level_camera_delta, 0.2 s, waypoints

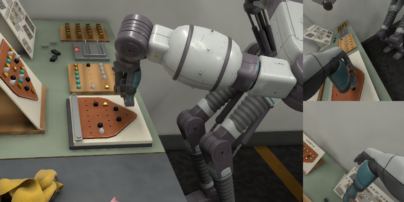R -387 157 1515, 0 100 0, -91 0 -41, 119, tips 21 -14 152, 30 130 154, 6 130 155. L -31 522 1101, 1 100 -4, 30 -4 -95, 0, tips 24 -43 133, 27 -70 136, 9 -55 79. Camera 1357, 3 42 91, 100 -8 0

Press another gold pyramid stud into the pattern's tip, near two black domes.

R500500500500500500500 L501510492499499500500t502493497i502505496m500500500
